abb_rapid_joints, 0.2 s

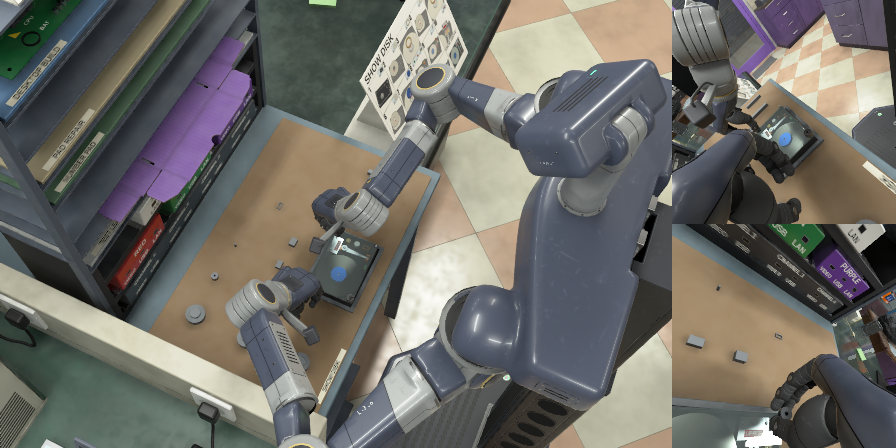R joints 18 59 -100 96 28 -100 103, 431 -63 929, -12 -9 -99, 90 -42 -7, 5, tips 15 35 124, 23 52 124, 6 58 125, -10 43 56, -22 42 51. L joints 57 77 -104 95 111 -62 -72, 397 149 984, 0 0 -100, 18 98 0, 24, tips 15 -27 124, 24 -66 125, 7 -66 125, -10 -40 66, -21 -39 60. Torso joints 692. Base. Camera 129 654 2359, 18 -45 -88, -91 -42 3
T_ROB_R: MoveAbsJ [18.2,59.4,-100.2,95.9,28.4,-100.1,103.4], vmax, fine, tool0;
T_ROB_R: g_MoveTo 5.1;
T_ROB_R: Set_thumb [14.6,35.1,124.2];
T_ROB_R: Set_index [23.0,52.4,124.1];
T_ROB_R: Set_middle [6.4,57.9,125.2];
T_ROB_R: Set_ring [-10.1,43.2,56.0];
T_ROB_R: Set_little [-21.9,42.1,51.2];
T_ROB_L: MoveAbsJ [56.9,77.3,-104.0,95.3,111.4,-61.7,-71.7], vmax, fine, tool0;
T_ROB_L: g_MoveTo 24.0;
T_ROB_L: Set_thumb [15.3,-27.3,124.0];
T_ROB_L: Set_index [24.3,-66.4,125.2];
T_ROB_L: Set_middle [6.6,-66.2,124.7];
T_ROB_L: Set_ring [-9.8,-40.2,66.0];
T_ROB_L: Set_little [-21.0,-38.9,59.8];
Set_torso [692.5];
Set_base [0.0,0.0,0.0];

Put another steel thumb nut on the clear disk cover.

T_ROB_R: MoveAbsJ [18.1,58.3,-99.5,95.2,27.0,-100.7,102.1], vmax, fine, tool0;
T_ROB_R: g_MoveTo 0.0;
T_ROB_R: Set_thumb [17.0,45.9,121.2];
T_ROB_R: Set_index [23.0,52.3,124.1];
T_ROB_R: Set_middle [6.1,53.1,123.0];
T_ROB_R: Set_ring [-10.2,43.3,55.6];
T_ROB_R: Set_little [-21.5,42.2,51.3];
T_ROB_L: MoveAbsJ [56.8,77.2,-104.0,95.1,111.4,-61.7,-71.7], vmax, fine, tool0;
T_ROB_L: Set_thumb [15.6,-26.7,124.0];
T_ROB_L: Set_index [24.2,-66.3,125.2];
T_ROB_L: Set_middle [6.3,-66.7,124.7];
T_ROB_L: Set_ring [-9.9,-40.3,65.2];
T_ROB_L: Set_little [-20.8,-38.8,59.8];
Set_base [0.0,0.1,0.0];
